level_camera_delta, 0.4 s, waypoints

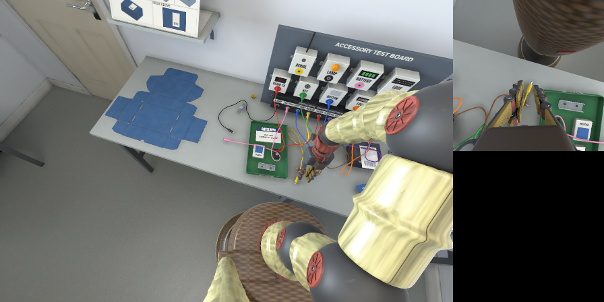R 339 807 264, -1 98 -19, -100 -1 0, 22. Base. Camera 907, 0 90 43, 100 0 0

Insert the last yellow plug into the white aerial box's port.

R499514490500515499500 B500500500
